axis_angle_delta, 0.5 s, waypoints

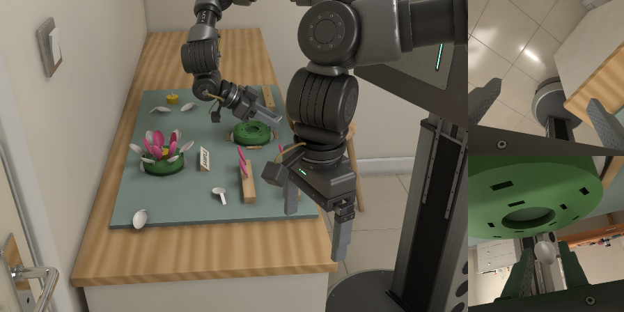R 288 -299 62, -76 34 -56, -42 -91 2, 32. L 571 274 204, 0 0 -100, 0 -100 0, 110. Base. Camera 933 738 679, -39 -77 -51, -88 46 -3

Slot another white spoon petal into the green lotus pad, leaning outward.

right position: 0.0 0.0 2.4; gripper: 3.4
left position: 0.0 0.0 0.0
base: 0.0 0.0 0.0
